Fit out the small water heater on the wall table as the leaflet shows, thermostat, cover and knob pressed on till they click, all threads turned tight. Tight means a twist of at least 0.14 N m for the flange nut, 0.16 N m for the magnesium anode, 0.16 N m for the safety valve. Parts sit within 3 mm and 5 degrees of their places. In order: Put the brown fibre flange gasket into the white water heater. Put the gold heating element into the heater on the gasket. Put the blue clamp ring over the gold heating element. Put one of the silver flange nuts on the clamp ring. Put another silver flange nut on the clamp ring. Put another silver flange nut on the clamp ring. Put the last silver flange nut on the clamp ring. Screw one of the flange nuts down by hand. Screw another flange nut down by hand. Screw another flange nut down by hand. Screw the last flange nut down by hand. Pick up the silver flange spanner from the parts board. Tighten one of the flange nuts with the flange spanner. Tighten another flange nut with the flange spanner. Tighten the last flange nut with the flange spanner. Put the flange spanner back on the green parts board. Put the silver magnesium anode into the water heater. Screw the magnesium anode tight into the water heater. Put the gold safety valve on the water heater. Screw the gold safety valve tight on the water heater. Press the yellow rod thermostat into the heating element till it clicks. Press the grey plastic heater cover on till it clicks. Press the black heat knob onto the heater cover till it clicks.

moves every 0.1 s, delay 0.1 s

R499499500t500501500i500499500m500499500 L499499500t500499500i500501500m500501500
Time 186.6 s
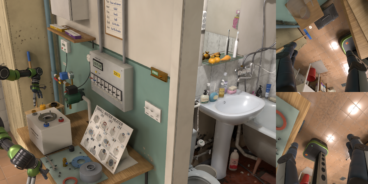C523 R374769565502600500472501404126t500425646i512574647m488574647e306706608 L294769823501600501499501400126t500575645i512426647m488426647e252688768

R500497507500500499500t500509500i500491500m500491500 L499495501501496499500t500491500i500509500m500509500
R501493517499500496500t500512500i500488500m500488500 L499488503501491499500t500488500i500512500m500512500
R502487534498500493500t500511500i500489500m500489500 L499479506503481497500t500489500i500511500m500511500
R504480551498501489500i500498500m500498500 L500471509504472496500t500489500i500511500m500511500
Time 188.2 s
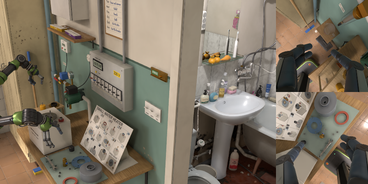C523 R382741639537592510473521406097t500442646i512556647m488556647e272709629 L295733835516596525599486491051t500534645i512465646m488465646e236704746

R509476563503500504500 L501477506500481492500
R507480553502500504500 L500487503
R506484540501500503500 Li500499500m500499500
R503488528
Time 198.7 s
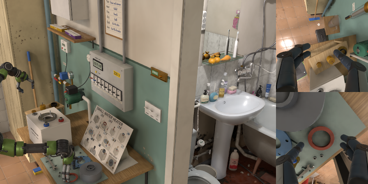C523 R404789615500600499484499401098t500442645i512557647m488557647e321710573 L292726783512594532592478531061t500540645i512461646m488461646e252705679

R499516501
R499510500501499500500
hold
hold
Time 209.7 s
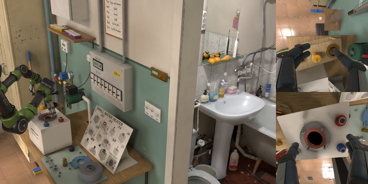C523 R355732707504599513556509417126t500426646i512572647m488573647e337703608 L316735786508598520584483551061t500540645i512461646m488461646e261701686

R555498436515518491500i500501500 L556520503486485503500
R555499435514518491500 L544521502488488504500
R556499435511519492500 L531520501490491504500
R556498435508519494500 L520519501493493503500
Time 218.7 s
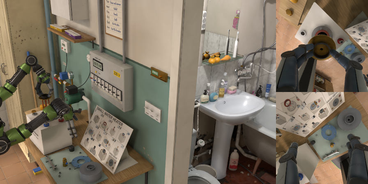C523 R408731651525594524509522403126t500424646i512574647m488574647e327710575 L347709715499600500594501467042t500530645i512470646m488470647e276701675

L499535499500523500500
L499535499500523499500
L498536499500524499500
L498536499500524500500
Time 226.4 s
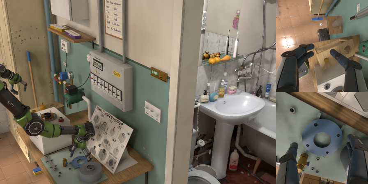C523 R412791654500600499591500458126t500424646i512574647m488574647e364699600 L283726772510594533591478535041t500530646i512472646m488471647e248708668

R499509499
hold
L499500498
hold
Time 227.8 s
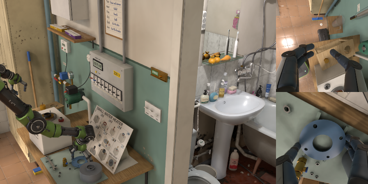C523 R412794654500600500591500458116t500434645i512567646m488567647e366697602 L283726772510594533591478535041t500530646i512472646m488471647e248708667

hold
Rt500510502m500490502
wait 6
R499497500
R499495500
R499491500
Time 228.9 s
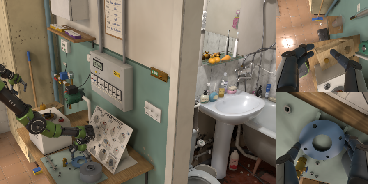C523 R412794654500600500591500458114t500434646i512565647m488565647e366697602 L283726772510594533591478535041t500530646i512472646m488471647e248708667

R499487499
R499488499
R499491499
hold
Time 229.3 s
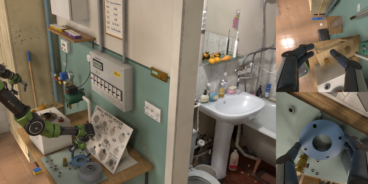C523 R412791654500600500591499458114t500434646i512565647m488565647e364698601 L283726772510594533591478535041t500530646i512472646m488471647e248708667

hold
hold
R500495499501500499500
R499490500502500498500
R497481501504500496500
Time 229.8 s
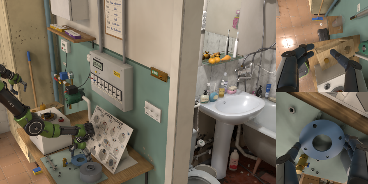C523 R412790654500600500591500458114t500434646i512565647m488565647e363699600 L283726772510594533591478535041t500530646i512472646m488471647e248708667

R493470504506500494500
R483457512509499492500
R474446520511499490500
R466438527513499490500
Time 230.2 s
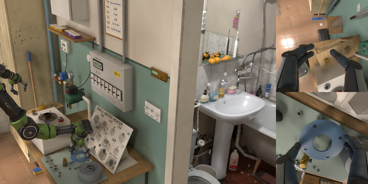C523 R410783656506600506591497458114t500434647i512565647m488565647e356703595 L283726772510594533591478535041t500530646i512472646m488471647e248708667

R462434531514499491500
R460432532514498493500
R460432533513498495500
R460433535510498498500
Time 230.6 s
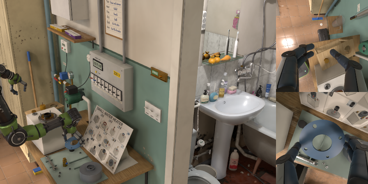C523 R399763665516597520591493459114t500434646i512565647m488565647e342708588 L283726772510594533591478535041t500530646i512472646m488471647e248708667

R459435537507498501500
R457441541504498503500
R453449545501498505500
R448464550498498506500
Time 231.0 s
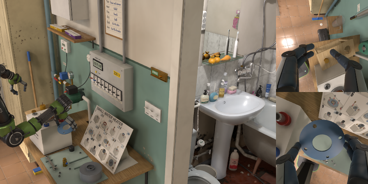C523 R386742677517594529592496460113t500434646i512565647m488565647e339708589 L283726772510594533591478535041t500530646i512472646m488471647e248708668

R444479554495498508500
R442491557492498508500
R442497557489498508500
R446500552488498507500
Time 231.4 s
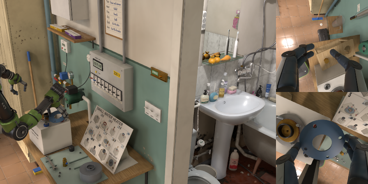C523 R369733694509597524592501462113t500434646i512565647m488565647e341705601 L283726772510594533591478535041t500530646i512472646m488471647e248708667

R452500546488498506500
R461502536489499505500
R470504528490499504500
R479510518491500503500
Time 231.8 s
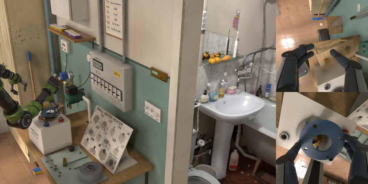C523 R353734710502599511593502463113t500434646i512565647m488565647e341699617 L283727772510594533591478535041t500530646i512472646m488471647e248708667

R487513511492500502500
R494511505
hold
hold
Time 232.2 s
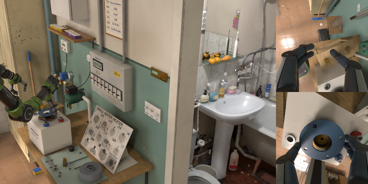C523 R347738715500600501593500463113t500434646i512565647m488565647e341694625 L283726772510594533591478535041t500530646i512472646m488471647e248708667

hold
R499499498
hold
hold
hold
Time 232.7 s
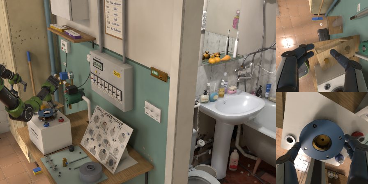C523 R347739715500600501593500463113t500434646i512565647m488565647e341694625 L283726772510594533591478535041t500530646i512472646m488471647e248708667

hold
hold
R501498498
hold
R501498498
R501498498
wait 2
R500500498500499500500
R501502497
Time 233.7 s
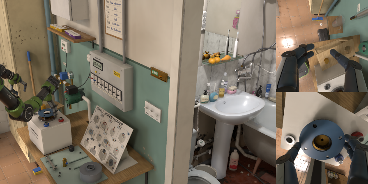C523 R347739715500600501593500464113t500434646i512565647m488565647e341694625 L283726772510594533591478535041t500530646i512472646m488471647e248708667

R501505497
R501507497
R500508498
R500507498
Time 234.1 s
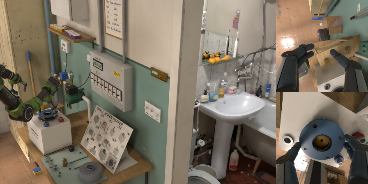C523 R347741715500600500593500464114t500434646i512565647m488565647e341694625 L283726772510594533591478535041t500530646i512472646m488471647e248708667

R500508499
R500507499
hold
hold
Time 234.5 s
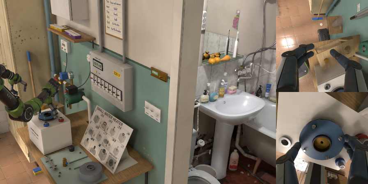C523 R347744715500600500593500464114t500434646i512565647m488565647e341694625 L283726772510594533591478535041t500530646i512472646m488471647e248708667

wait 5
R500499498t500505501i500496501m500496501
Rt500499500i500500501m500500501
Rt500498500i500502500m500502500
Rt500497500i500503500m500503500
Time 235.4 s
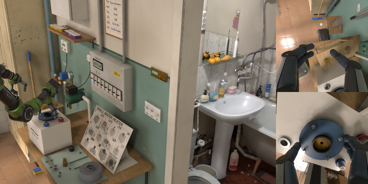C523 R347744715500600500593500464115t500433646i512565647m488566647e341694625 L283726772510594533591478535041t500530646i512472646m488471647e248708667

Rt500497501i500504500m500504500
Rt500495500i500506500m500505500
Rt500495500m500505500
Ri500503499m500503499
Rt500498499
hold
Ri500501500m500501500
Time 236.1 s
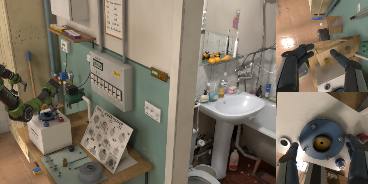C523 R347744715500600500593500464126t500425646i512573647m488573647e341694625 L283726772510594533591478535041t500530646i512472646m488471647e248708667

Ri500501500m500501500
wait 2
R500490499
R500480499
R500472499
R500471498
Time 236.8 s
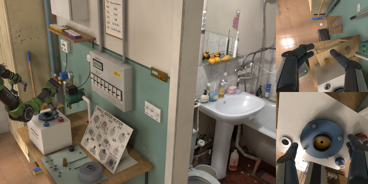C523 R347742715500600501593500464126t500425645i512574647m488574647e341694625 L283726772510594533591478535041t500530646i512472646m488471647e248708667

R500478498
R500487498
R500495498499500500500
hold
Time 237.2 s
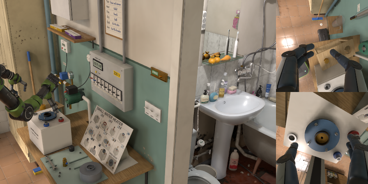C523 R347735715500600501593500464126t500425645i512574647m488574647e341694626 L283726772510594533591478535041t500530646i512472646m488471647e248708667

hold
hold
hold
R500499498
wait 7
R502499492502501500500t500509500i500491500m500492500
R505499485504503499500t500512500i500488500m500488500
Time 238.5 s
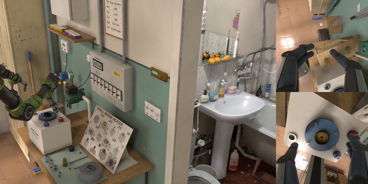C523 R347734715500600500593500464126t500425645i512574647m488574647e341693626 L283726772510594533591478535041t500530646i512472646m488471647e248708667

R509500474506506499500t500512500i500489500m500489500
R513500465508509499500t500511499i500490499m500490499
R517500455510513499500t500511500i500489500m500489500
R519500449512516499500t500512500i500489500m500489500
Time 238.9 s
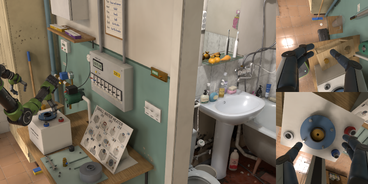C523 R350734709501600505591501459105t500439646i512560647m488561647e340698618 L283727772510594533591478535041t500530646i512472646m488471647e248708667

R521500444513518499500t500512500i500488500m500488500
R521500442513520499500t500512496i500489497m500489498
R521500441512521499500t500512491i500489493m500489493
R521501441511522499500t500513485i500488487m500488488
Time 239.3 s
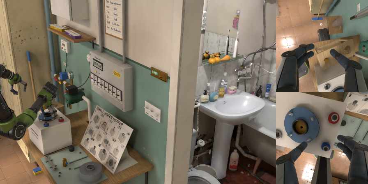C523 R356735693504598519582507444076t500454645i512546646m488547646e336707596 L283726772511594533591478535041t500530646i512472646m488471647e248708667

R521502442509523500500t500512487i500488486m500488486
R521503442508524501500t500511492i500489490m500489490
R521507443507525501500t500511497i500489496m500490495
R520513445506526502500t500511499i500490499m500490498
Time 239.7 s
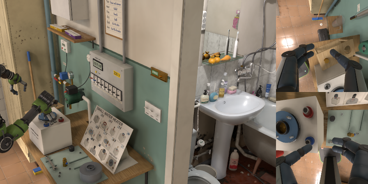C523 R364735675510596528566515426045t500469630i512531632m488531632e327710575 L283726772511594533591478535041t500530646i512472646m488471647e248708668

R519522448505527502500t500501500i500498500m500498500
R518529451503527503500t500503499i500498499m500497499
R517535454502526504500t500503500i500497500m500497500
R516538456500526505500t500505500i500495500m500495500
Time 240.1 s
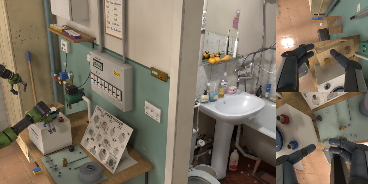C523 R370741658515594530541522411031t500476629i512524631m488524631e315708560 L283726772510594533591478535041t500530646i512472646m488471647e248708668

R516539457499525505500i500495500m500495500
R516540457497525506500t500501500i500499500m500499500
R516540457496525506500t500503498i500498499m500498499
R516540458495524507500t500501500i500498500m500498500
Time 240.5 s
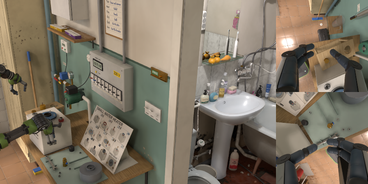C523 R376753644517595525513523404022t500481629i512519630m488520631e305706555 L283726772510594533591478535041t500530646i512472646m488471647e248708668

R516539459494523507500t500502499m500498499
R515537460493521508500t500504499i500497499m500497499
R514535464493519508500t500499501i500500501m500499501
R513533468493517507500m500500501
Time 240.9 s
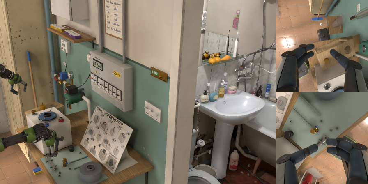C523 R381766631514598515486517402018t500483628i512517630m488518630e301705556 L283726772510594533591478535041t500530646i512472646m488471647e248708668

R510531475494514507500i500501501
R507530481494512507500
R505529487495510507500
R503530492495509506500
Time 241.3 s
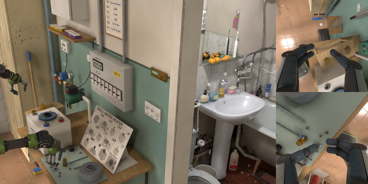C523 R385777622507600507469509405019t500481629i512518631m488517631e302706560 L283726772510594533591478535041t500530646i512472646m488471647e248708668

R502526495495508505500
R501521497496506504500
R501513498
R500507499
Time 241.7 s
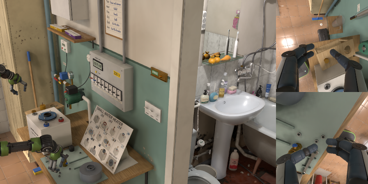C523 R386786620501600501460501408019t500481630i512518631m488517631e306707562 L283726772510594533591478535041t500530646i512472646m488471647e248708668

hold
hold
hold
hold
hold
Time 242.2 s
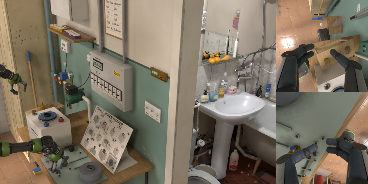C523 R386787620500600500459500409019t500481630i512518631m488517631e307707563 L283726772510594533591478535041t500530646i512472646m488471647e248708668

hold
hold
R499500500
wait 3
R500509499
R500518498
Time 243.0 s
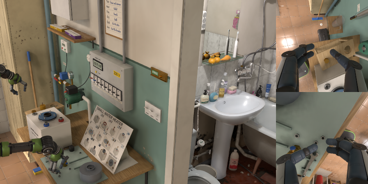C523 R386788620500600500459500409019t500481630i512518631m488517631e307707563 L283726772510594533591478535041t500530646i512472646m488471647e248708668

R500525498
R500527498
R500522499
R500516499
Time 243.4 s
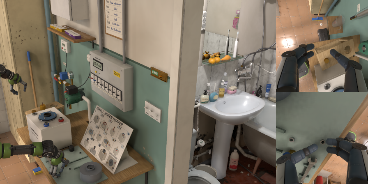C523 R386795620500600500459500409019t500481630i512518631m488517631e308708564 L283726772510594533591478535041t500530646i512472646m488471647e248708668

R499509499
hold
hold
hold
hold
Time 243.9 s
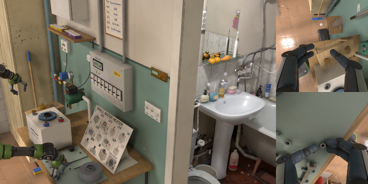C523 R386798620500600500459500409019t500481629i512518631m488517631e310708565 L283726772510594533591478535041t500530646i512472646m488471647e248708668

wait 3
R500501498t500504501i500495500m500496500
Rt500505500m500495500
Ri500495500m500495500
Rt500505500i500494500m500495500
